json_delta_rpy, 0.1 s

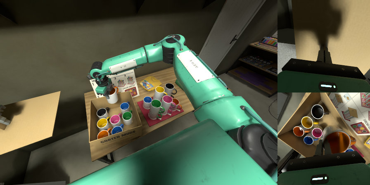R 576 16 315, 0 0 -100, 83 -56 0, 6. L 557 514 357, -1 0 -100, 2 -100 0, 2. Base. Head -22 48. Camera 130 -25 802, 62 -25 -75, -37 -93 0

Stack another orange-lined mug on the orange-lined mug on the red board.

{"right": {"position": {"x": -3.3, "y": -22.5, "z": 3.2}, "rotation": {"roll": 0.1, "pitch": 0.1, "yaw": -4.0}, "grip": 0.00}, "left": {"position": {"x": 0.0, "y": -0.3, "z": 0.1}, "grip": 0.00}}
